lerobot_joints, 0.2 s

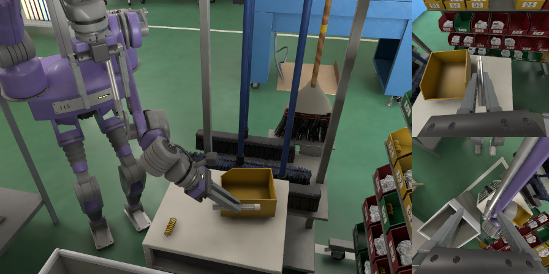R joints -16 24 81 -2 82 16, 524 -28 375, 0 0 -100, 0 100 0, 80. L joints -11 67 110 -48 70 -98, 732 182 94, 38 62 -69, 85 -53 0, 13. Torso joints 276. Camera 1203 -167 751, -69 40 -60, 51 86 -2
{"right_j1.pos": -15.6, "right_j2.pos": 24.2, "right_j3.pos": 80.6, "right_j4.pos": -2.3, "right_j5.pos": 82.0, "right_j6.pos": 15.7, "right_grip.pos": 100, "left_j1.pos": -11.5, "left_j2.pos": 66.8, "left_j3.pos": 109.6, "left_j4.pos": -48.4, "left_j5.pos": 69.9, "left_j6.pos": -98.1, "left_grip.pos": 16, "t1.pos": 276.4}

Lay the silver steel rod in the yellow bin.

{"right_j1.pos": -15.6, "right_j2.pos": 24.2, "right_j3.pos": 80.6, "right_j4.pos": -2.3, "right_j5.pos": 82.0, "right_j6.pos": 15.7, "right_grip.pos": 100, "left_j1.pos": -9.5, "left_j2.pos": 62.2, "left_j3.pos": 112.9, "left_j4.pos": -48.7, "left_j5.pos": 72.1, "left_j6.pos": -96.0, "left_grip.pos": 0, "t1.pos": 276.4}
